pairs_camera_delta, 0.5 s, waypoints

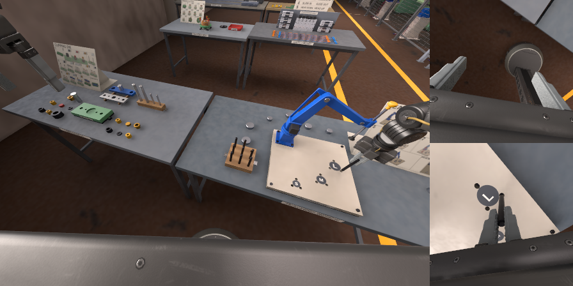R 648 85 658, 0 61 79, 65 60 -46, 11. L -423 -135 331, 0 61 79, 100 2 -2, 110. Base. Head 2 52. Camera 672, 0 -61 -79

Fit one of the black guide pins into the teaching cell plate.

R: position x=+0 y=+19 z=+24 rotation rx=+0.1 ry=+0.1 rz=-0.1 grip=-11 | L: position x=+0 y=+0 z=+0 | base forward=+0 left=+0 turn_left=+0.0
